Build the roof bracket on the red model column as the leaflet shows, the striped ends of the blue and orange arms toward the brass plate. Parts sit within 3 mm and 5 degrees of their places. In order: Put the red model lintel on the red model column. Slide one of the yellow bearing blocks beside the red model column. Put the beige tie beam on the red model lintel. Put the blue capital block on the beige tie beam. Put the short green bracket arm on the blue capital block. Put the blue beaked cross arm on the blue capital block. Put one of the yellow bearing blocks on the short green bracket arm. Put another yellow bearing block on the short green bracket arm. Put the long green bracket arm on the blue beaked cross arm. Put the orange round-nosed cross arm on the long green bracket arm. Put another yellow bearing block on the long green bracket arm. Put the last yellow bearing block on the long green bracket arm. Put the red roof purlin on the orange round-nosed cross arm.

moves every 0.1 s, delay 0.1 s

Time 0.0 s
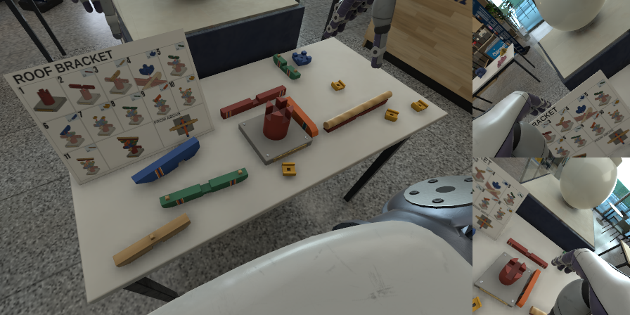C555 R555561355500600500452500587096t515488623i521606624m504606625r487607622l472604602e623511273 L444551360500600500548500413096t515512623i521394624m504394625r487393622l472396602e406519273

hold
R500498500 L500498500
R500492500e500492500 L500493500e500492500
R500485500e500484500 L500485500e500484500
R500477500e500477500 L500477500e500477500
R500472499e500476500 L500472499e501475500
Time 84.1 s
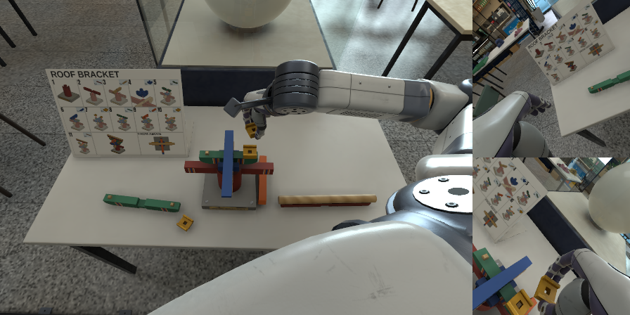C555 R510612349499600500469500595031t515524624i524570625m506570625r490542556l478542551e604574324 L380601272499600500516500401096t515512623i521394624m504394625r487393622l472396602e377553165

R441503487499518499500e409530534
R445508488499517499500e419514527
R454513490500515499500e434501519
R468514493501511499500e456496512
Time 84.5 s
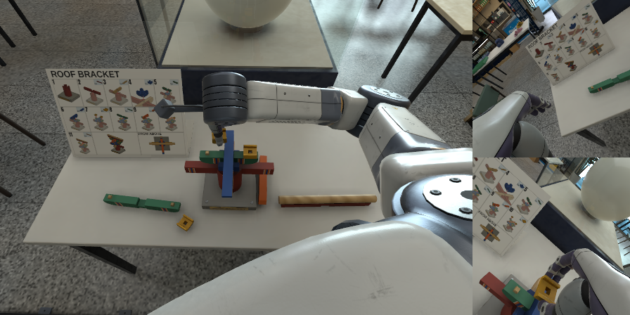C555 R488613345500600499492501600031t515524624i524570625m506570625r490542556l478542551e572587338 L380601272500600500516500401096t515512623i521394624m504394625r487393622l472396602e378553165

R483513496500506499500e477495506
R494509499e492496503
R499504500500501500500
hold
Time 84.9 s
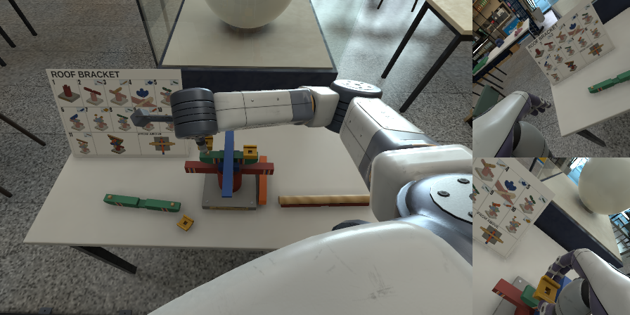C555 R481618343501600500500500600031t515524624i524570625m506570625r490542556l478542551e559586341 L380601272500600500516500401096t515512623i521394624m504394625r487393622l472396602e378553165

hold
hold
R500505500
R500511500e503497501
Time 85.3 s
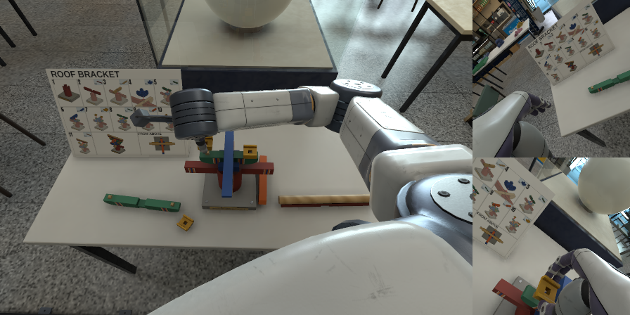C555 R481618343501600500501500600031t515524624i524570625m506570625r490542556l478542551e559585341 L380601272500600500516500401096t515512623i521394624m504394625r487393622l472396602e378553165

R500515501500501500500e502494502
R500515501501501499500e500495502
R500511500501501499500e500501500
R500507500
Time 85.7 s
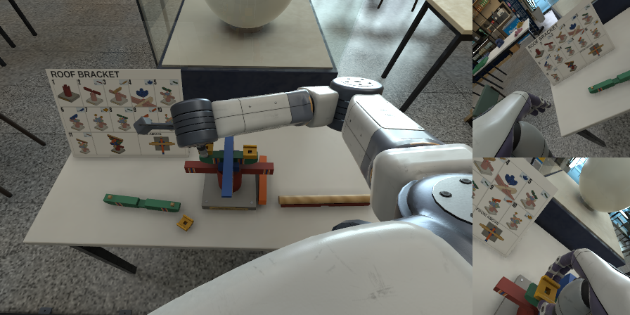C555 R481623343501600501501499600031t515524624i524570625m506570625r490542556l478542551e560584342 L380601272500600500516500401096t515512623i521394624m504394625r487393622l472396602e378553165

R500504500
R500505500
R500505500t502516496m499491497r500501499
R500505500
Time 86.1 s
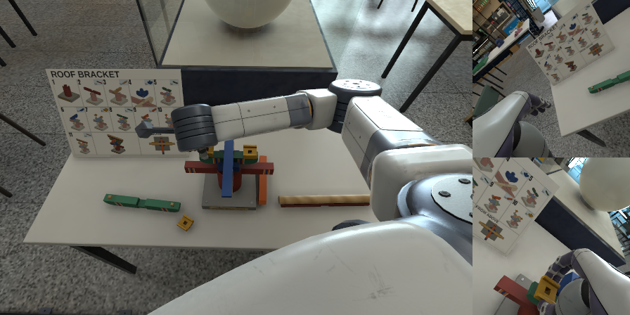C555 R481626343502600501502499600031t515524624i524570625m506570625r490542556l478542551e560585341 L380601272500600500516500401096t515512623i521394624m504394625r487393622l472396602e378553165

R500503500
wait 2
Rt501512497i500494499m500494498
Rt500504499i500498499m500498499
Rt500499500i500501500m500501500
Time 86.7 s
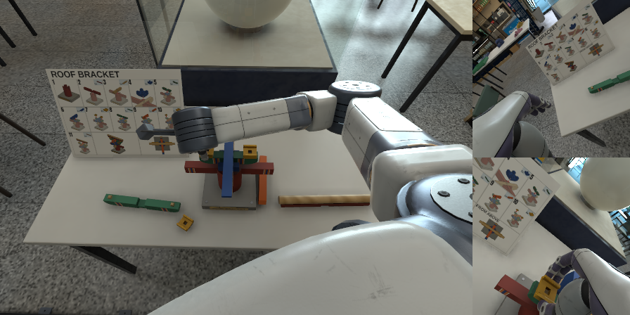C555 R481626343501600501502499600031t515524624i524570625m506570625r490543556l478542551e560586341 L380601272500600500516500401096t515512623i521394624m504394625r487393622l472396602e378553165

Rt500497500i500503500m500503500
Rt500495500i500505500m500505500
Rt500493500i500506500m500506500r500498504l500498504
Rt500495500i500504500r500499504l500499503
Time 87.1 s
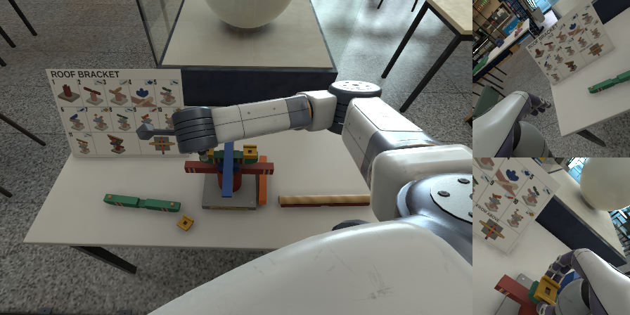C555 R481626343502600501502499600038t515521624i524573625m506573625r490543556l478542551e560586341 L380601272500600500516500401096t515512623i521394624m504394625r487393622l472396602e378553165

Rt500498500r500498507l501498505
R500499500m501500500
R500495500r500500504l500500502
R499489500t500502500r500500504l500500504
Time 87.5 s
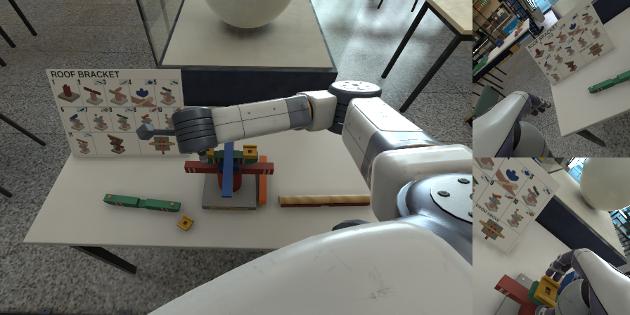C555 R481626343502600501502499600046t515516624i524577625m506578625r490540563l479539556e560586341 L380601272500600500516500401096t515512623i521394624m504394625r487393622l472396602e378553165

R495479499500501500500t500506500i500498500m500498500r500500502l500500503e492483508
R488473496t500503500i500497500m500497500r500499502e483471513
R476478493500501500500t500505500r500499500e469468513
R463491489499501500500t500499500i500501500m499500500e458472510
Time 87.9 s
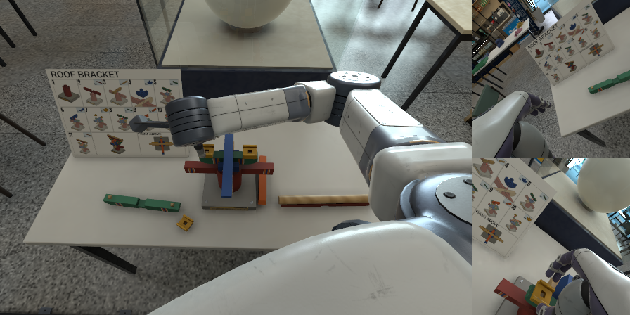C555 R479620343501600501503499600041t515520624i524576625m506576625r490540566l478539559e556580343 L380601272500600500516500401096t515512623i521394624m504394625r487393622l472396602e378553165

R454506488499502500500i500499500m500499500e448477505
R450518487r500501500e445478501
R450527486500502501500i500499500e445487495
R451531487500502501500e448501489
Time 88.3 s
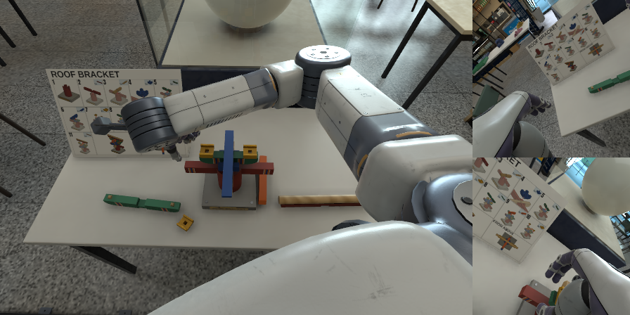C555 R463620338502600500504500600040t515519624i524574625m506574625r490540566l478539559e538570346 L380601272500600500516500401096t515512623i521394624m504394625r487393622l472396602e378553165

R453533487500502501500m500501500
R454535487500502501500
R455537487500502501500
R456538487500502501500e458521473
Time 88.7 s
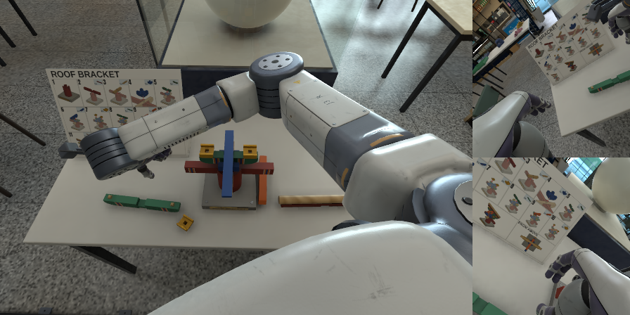C555 R445633333501600500507500600040t515519624i524574625m506575625r490541566l478539559e518574339 L380601272500600500516500401096t515512623i521394624m504394625r487393622l472396602e378553165

R457539488500502501500e462526469
R460540489e467535464
R468541490500501501500e475537464
R477538493500501501500e482533467
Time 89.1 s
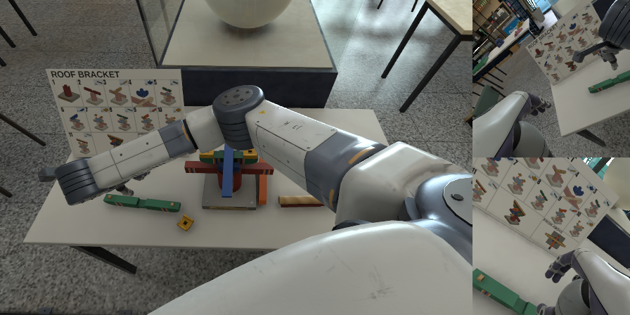C555 R428648328500600500510500599040t515519624i524574625m506575625r490541566l478539559e503584327 L380601272500600500516500401096t515512623i521394624m504394625r487393622l472396602e378553165

R487530496e490523477
R494520499
R498510500
R500504500
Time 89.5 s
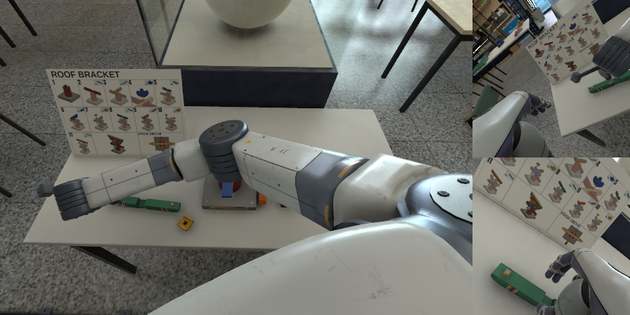C555 R421660326500600500511500599040t515519624i524574625m506575625r490541566l478539559e498593317 L380601272500600500516500401096t515512623i521394624m504394625r487393622l472396602e378553165

hold
hold
R500504501
R500510501
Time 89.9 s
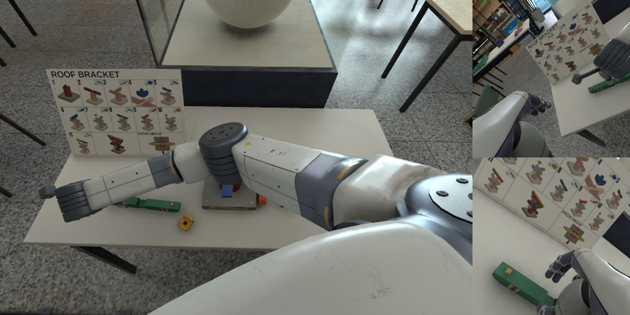C555 R421661325500600500511500599040t515519624i524574625m506575625r490541566l478539559e498594317 L380601272500600500516500401096t515512623i521394624m504394625r487393622l472396602e378553165

R500517500e500511492
R501522500e500517488
R501521500e500515488
R501515500501500500500
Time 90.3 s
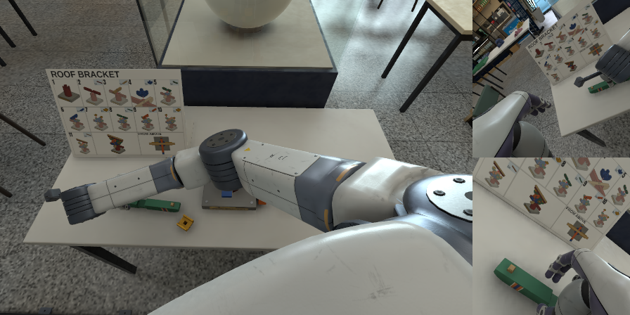C555 R421666326500600500511500599040t515519624i524574625m506575625r490541566l478539559e498597314 L380601272500600500516500401096t515512623i521394624m504394625r487393622l472396602e378553165

R500507500501500500500
hold
hold
Rt500506500i500494500m500494500
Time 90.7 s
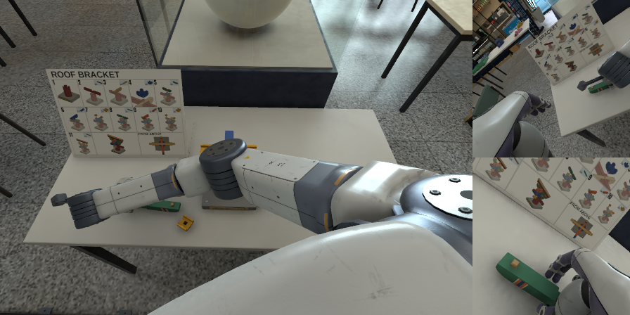C555 R421671326500600500511500599040t515519624i524574625m506575625r490541566l478539559e498600312 L380601272500600500516500401096t515512623i521394624m504394625r487393622l472396602e378553165

Rt500512500i500488500m500488500
Rt500512500i500489500m500488500
Rt500503500i500499500m500499500
Rt501510497i499496498m500497498r500500498l501500499
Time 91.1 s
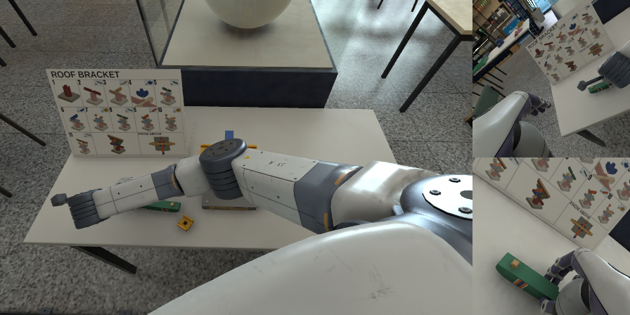C555 R421671326500600500511500599021t515528625i524564626m507565626r490541566l478539559e498600312 L380601272500600500516500401096t515512623i521394624m504394625r487393622l472396602e378553165

Rt502518494i499492497m499493496r500500497l501500497
R500499500t502521493i498489497m499490496
R500495500t502519494r500500497l501500497
R500487500i498488497m500490497r500500497
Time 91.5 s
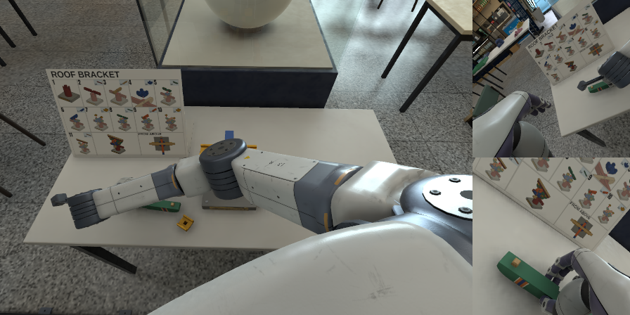C555 R421671326500600500511500599019t515531624i523565625m506565624r490540563l479539557e498600312 L380601272500600500516500401096t515512623i521394624m504394625r487393622l472396602e378553165

R500474500l500500498
R501461500500499499500t502520493r500500497l500500498
R504451501
R508445502499499499500r500501497l500501498e507478523
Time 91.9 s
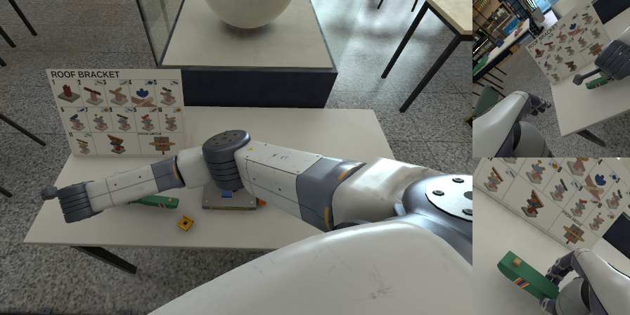C555 R421659326500600501510499599019t515530624i523564625m506564625r490540560l479540554e499597315 L380601272500600500516500401096t515512623i521394624m504394625r487393622l472396602e378553165

R513442504499499499500e509470528
R518443505500498498500e511463531
R524445506500498498500t501520493r500501499l500501499e515458532
R528448507500498498500e518454531
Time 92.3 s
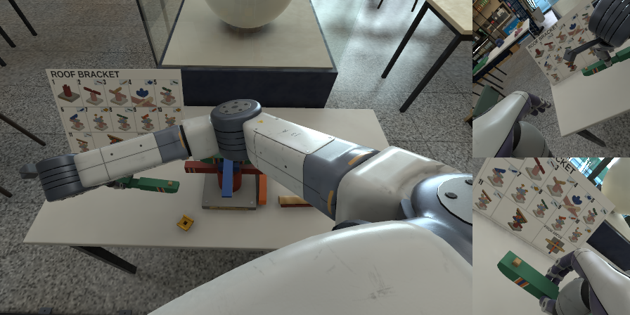C555 R427637327501600501508499600019t515531624i523564625m507564625r490541557l479541552e503586326 L380601272500600500516500401096t515512623i521394624m504394625r487393622l472396602e378553165

R533451509499499498500e523449530
R538455509499499498500r499501499l500501499e527445528
R543459511499499498500e533439526
R546463511499498497500e537438521 Le500501500
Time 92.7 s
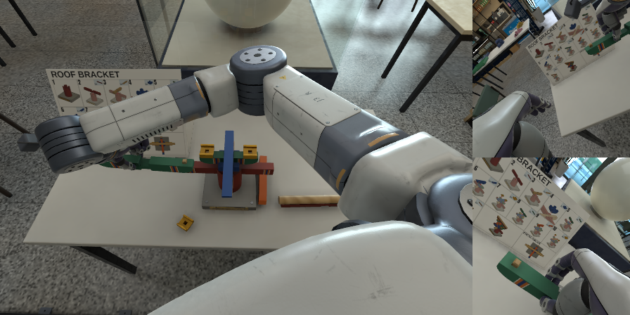C555 R440619331503600501506499600019t515531624i523564625m507564625r490542556l478542551e511568338 L380601272500600500516500401096t515512623i521394624m504394625r487393622l472396602e378553165

R550468512e540439515
R552472513499499498500e548448512
R555479513499499498500e552466509
R556484514499499498500e556482507
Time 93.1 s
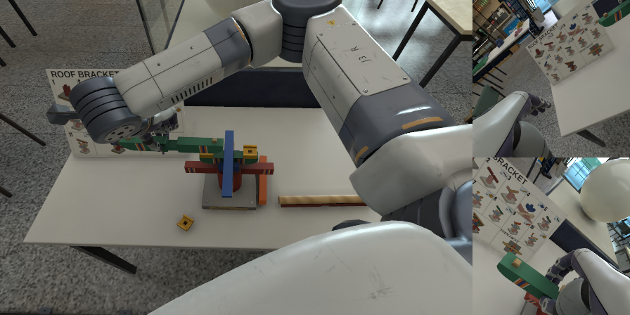C555 R459607336505600500504499600019t515531624i523564625m507564625r490542556l478542551e527545345 L380601272500600500516500401096t515512623i521394624m504394625r487393622l472396602e378553165

R557493514500499498500e559493505
R555502514500498498500e559500502
R547513511e548506499
R535522508499499498500e536510499
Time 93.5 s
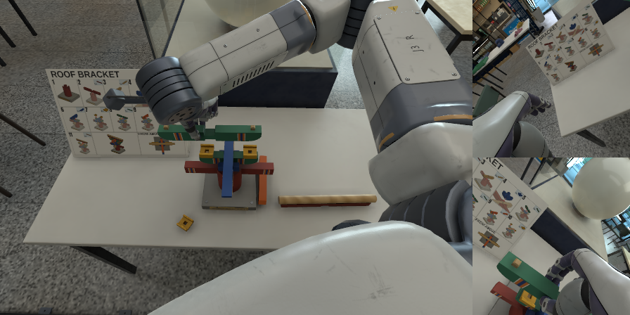C555 R481605341507600500502500600019t515531624i523564625m507564625r490542556l478542551e550541347 L380601272500600500516500401096t515512623i521394624m504394625r487393622l472396602e378553165

R521522505
R509517503
R502509501
hold
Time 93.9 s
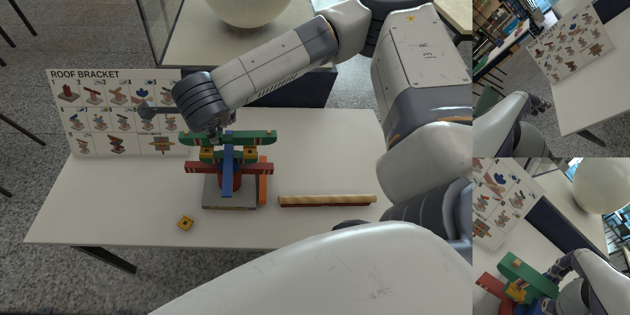C555 R489613343508600500501500600019t515531624i523564625m507564625r490542556l478542551e560544347 L380601272500600500516500401096t515512623i521394624m504394625r487393622l472396602e378553165

hold
hold
R500505500501500500500
R500510500502500499500
R500515499503500499500
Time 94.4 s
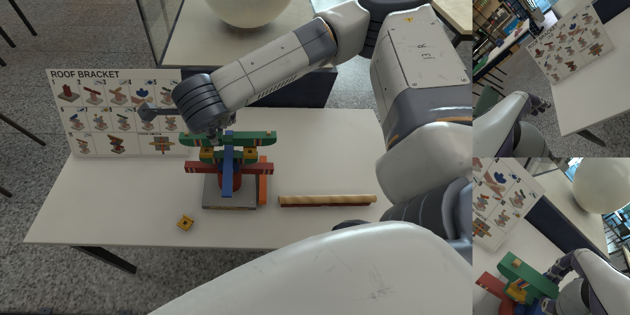C555 R489613343508600500502500600019t515531624i523564625m507564625r490542556l478542551e560545347 L380601272500600500516500401096t515512623i521394624m504394625r487393622l472396602e378553165

R500515499503500499500m499490495
R500513499502500500500
R500509500
R501506500500500502500
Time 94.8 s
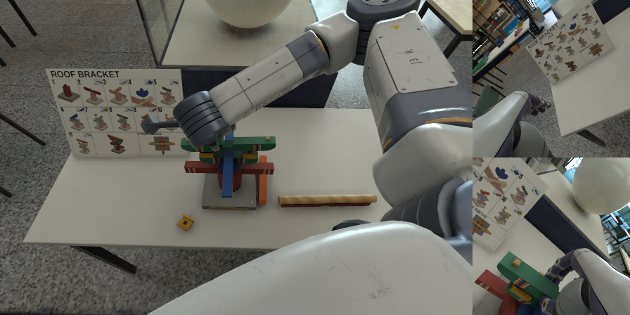C555 R489619343509600503501496600019t515531624i523564625m506564625r490542556l478542551e558549348 L380601272500600500516500401096t515512623i521394624m504394625r487393622l472396602e378553165

R501505500500500503500
R501504499500500503500
R501503500500500502500
hold
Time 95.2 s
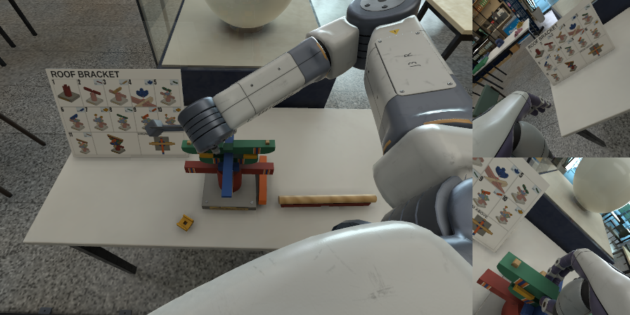C555 R489621343506600504502496600019t515531624i523564625m506564625r490542556l478542551e559550348 L380601272500600500516500401096t515512623i521394624m504394625r487393622l472396602e378553165

R500500500500500501500
hold
hold
hold
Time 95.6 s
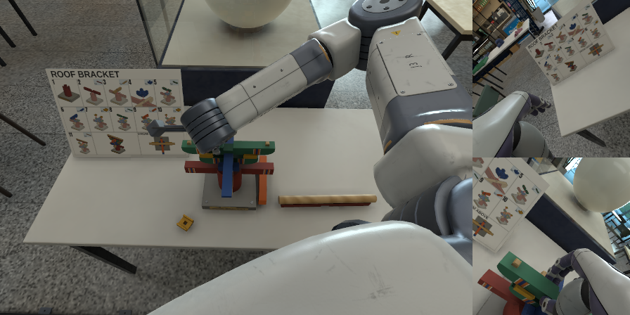C555 R489621343504600504502496600019t515531624i523564625m506564625r490542556l478542551e560551348 L380601272500600500516500401096t515512623i521394624m504394625r487393622l472396602e378553165

R500500500t501510497i500495498m500495498
Rt501500500i500499500m500499500
Rt500498500i500502500m500502500
Rt500497500i500504500m500504500
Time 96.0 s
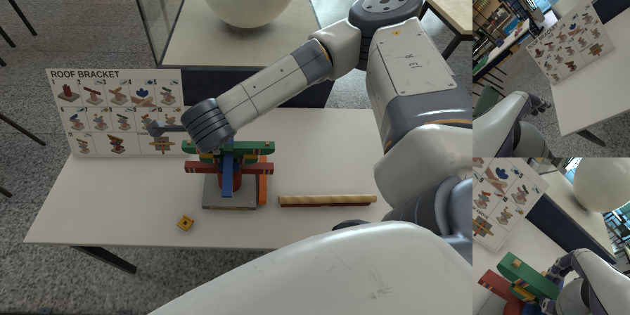C555 R489621343504600504502496600020t515529624i523564625m506565625r490542556l478542551e560551348 L380601272500600500516500401096t515512623i521394624m504394625r487393622l472396602e378553165

Rt500494500i500506500m500506500r500499502l500499501
Rt500494500i500505500r501497503l501498505
Rt500496500r500499506l500499503
Rr500499504l501498505
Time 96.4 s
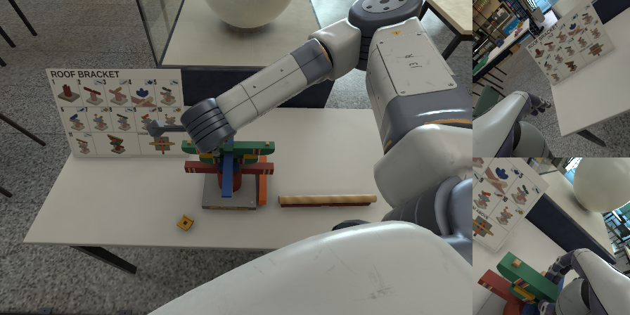C555 R489621343504600504502496600032t515524624i523570625m506571625r490541558l478541552e560551348 L380601272500600500516500401096t515512623i521394624m504394625r487393622l472396602e378553165

R500497500r500500503l500500503
R500493500r500500502e501493500
R501484500r500500502l500500502e502487499
R501474500500498500500r500500502
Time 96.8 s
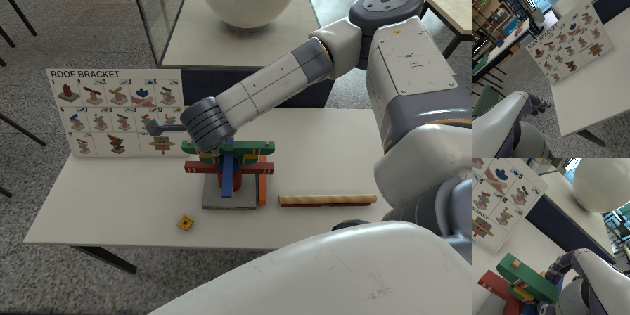C555 R489620343504600504502496600034t514522624i523571625m506571625r490540563l478540557e560550347 L380601272500600500516500401096t515512623i521394624m504394625r487393622l472396602e378553165

R503466503501495500500t501498500i501502500m500502500r500500502
R507464507501489500500r500500502l501500501
R514469512501485500500t500497500i500503500m500503500
R521476518501481501500l501499501
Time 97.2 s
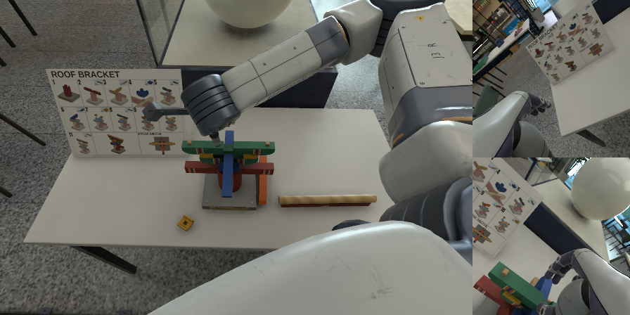C555 R490609344504600505495495600037t515521624i524573625m506573625r490540565l478540559e565543346 L380601272500600500516500401096t515512623i521394624m504394625r487393622l472396602e378553165

R526486522501479501500m500501500
R529496525501479501500
R530505525501479501500
R530512524501479501500e555513466
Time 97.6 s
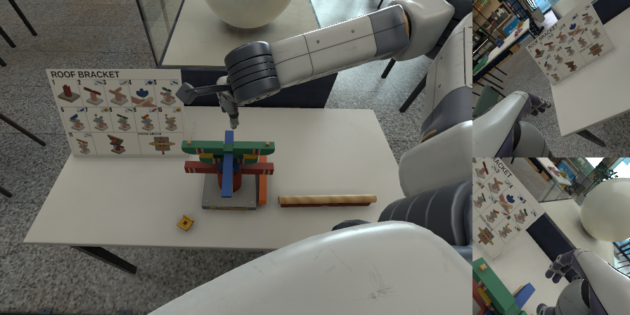C555 R499602352502600507468494595041t515519624i523575625m506575625r490540566l479539560e588543338 L380601272500600500516500401096t515512623i521394624m504394625r487393622l472396602e378553165

R529518522501479501500e545514467
R528523520501479502500e538514468
R526528517500479502500
R524533514500478502500
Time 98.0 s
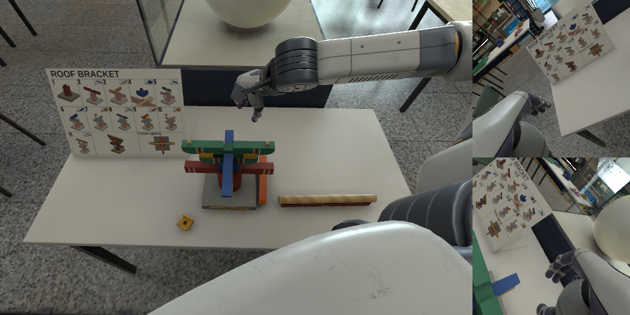C555 R510608361498600508443493582041t515519624i523575625m506575625r490540566l479539560e606548326 L380601272500600500516500401096t515512623i521394624m504394625r487393622l472396602e378553165

R520535510501479501500
R518537507501479501500
R515538504500479501500
R514539501500478502500
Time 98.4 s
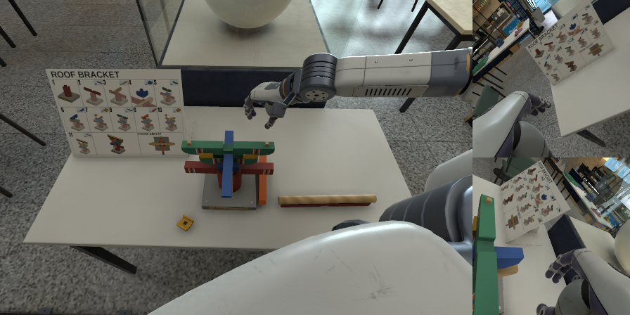C555 R518622366495600507422492562041t515519624i523575625m506575625r490540566l479539560e614552319 L380601272500600500516500401096t515512623i521394624m504394625r487393622l472396602e378553165

R511539499500479502500
R509538497500480502500e494509505
R506537496501480501500e493514507
R505539494500479501500e492519507
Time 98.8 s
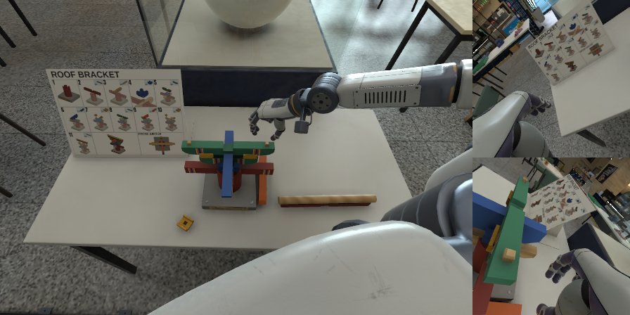C555 R522637366491599504408490538041t515519624i523575625m506575625r490540566l479539560e613555320 L380601272500600500516500401096t515512623i521394624m504394625r487393622l472396602e378553165

R503539493500480501500
R501537492500483502500
R500532493501487502500
R500523495500492501500
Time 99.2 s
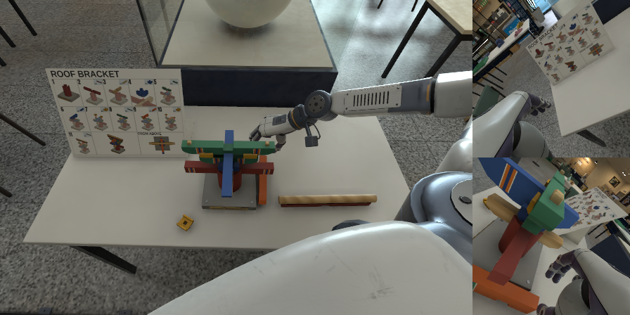C555 R524652363489599502402489514041t515519624i523575625m506575625r490540566l479539560e609562323 L380600272500600500516500401096t515512623i521394624m504394625r487393622l472396602e378553165

R500514498500496500500
hold
hold
R500500500
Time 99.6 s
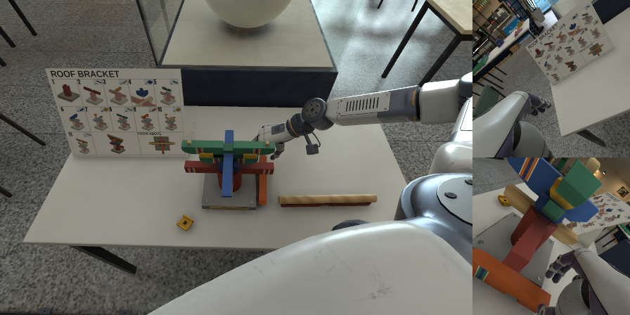C555 R524659362488599501401488506041t515519624i523575625m506575625r490540566l479539560e607566324 L380601272500600500516500401096t515512623i521394624m504394625r487393622l472396602e378553165

hold
hold
R500503500
R500507500
R500513500
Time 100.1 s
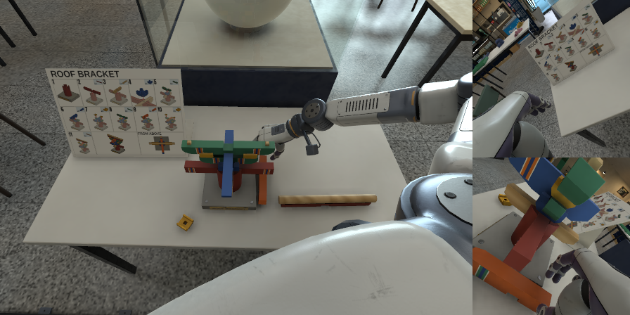C555 R524659362488599501401488506041t515519624i523575625m506575625r490540566l479539560e607566325 L380601272500600500516500401096t515512623i521394624m504394625r487393622l472396602e378553165

R500518500500499500500
R500518500
R500515500
R500508500
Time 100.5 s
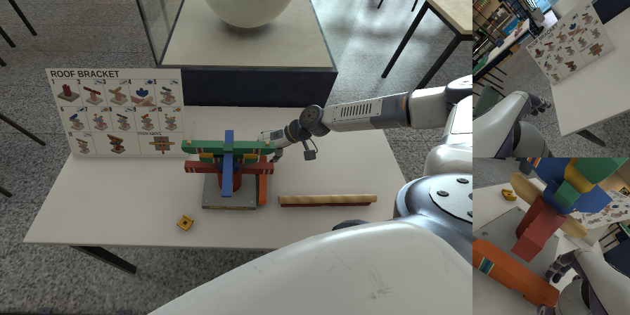C555 R524665362488599500401488505041t515519624i523575625m506575625r490540566l479539560e605569325 L380601272500600500516500401096t515512623i521394624m504394625r487393622l472396602e378553165

hold
R500501500
Rt500503500i500497500m500497500
Rt500512500i500488500m500488500
hold
